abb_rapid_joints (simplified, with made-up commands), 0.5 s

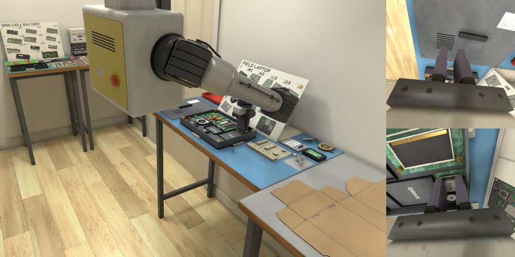R joints 63 14 -86 79 65 -83 -19, 528 -16 40, 0 -1 -100, 100 -8 0, 18. L joints 97 68 -122 111 83 -65 -51, 439 392 125, 0 0 -100, 100 -8 0, 15. Torso joints 376. Base. Camera -433 -840 624, 57 70 -44, 79 -62 3
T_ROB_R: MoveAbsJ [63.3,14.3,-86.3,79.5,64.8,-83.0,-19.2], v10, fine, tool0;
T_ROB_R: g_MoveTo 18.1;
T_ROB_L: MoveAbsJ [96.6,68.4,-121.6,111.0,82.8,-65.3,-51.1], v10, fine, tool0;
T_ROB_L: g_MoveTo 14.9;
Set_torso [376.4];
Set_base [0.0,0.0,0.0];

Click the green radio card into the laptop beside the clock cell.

T_ROB_R: MoveAbsJ [63.5,14.4,-86.2,79.8,65.0,-83.4,-19.1], v10, fine, tool0;
T_ROB_R: g_MoveTo 33.1;
